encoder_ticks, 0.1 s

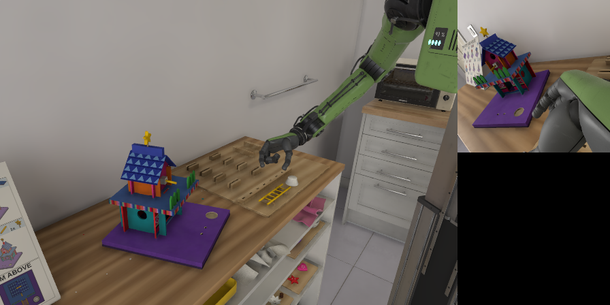R joints -43 48 95 22 107, 319 -320 1007, 40 77 -50, 89 -46 0, 33, tips 15 13 124, 15 80 125, 6 43 74, -10 40 66. Torso joints 930. Base. Camera 693 539 1439, -24 -89 -39, -97 25 3
1558,2599,3128,2293,3270,33,15,13,124,15,80,125,6,43,74,-10,40,66,930,0,0,2048

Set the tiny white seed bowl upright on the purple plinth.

1558,2599,3129,2292,3270,34,14,13,124,15,80,125,6,43,74,-10,40,66,930,0,0,1970
